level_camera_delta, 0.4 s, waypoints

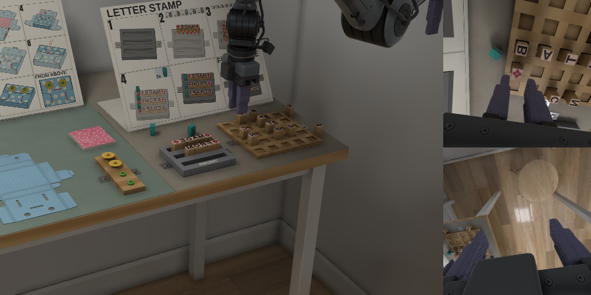R 494 477 1453, 0 100 0, 51 0 -86, 94. L 75 735 1628, 0 100 0, 51 0 -86, 24. Base. Camera 794, 2 46 89, 100 -5 0

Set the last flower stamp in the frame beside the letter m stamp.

R500500500 L503503504500500500500 B500500500
